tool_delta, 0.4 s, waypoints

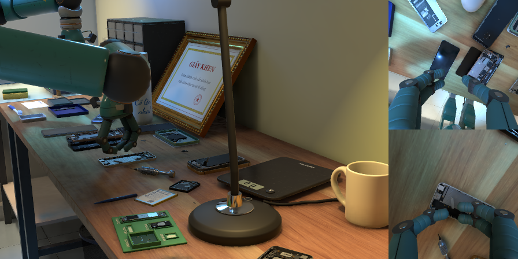R -189 366 1233, 0 100 -1, 57 0 82, 14, tips 0 -17 130, 12 15 130, -12 15 130. L -346 235 1519, 0 100 0, 73 0 -69, 32, tips 0 25 145, 12 -24 146, -12 -24 147. Base. Camera 391, -1 25 97, 100 2 0

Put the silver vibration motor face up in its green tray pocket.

R504500525500500499501t500500500i500500501m500500500 L500500500500500500501t500500500i500500500m500500500 B500500500
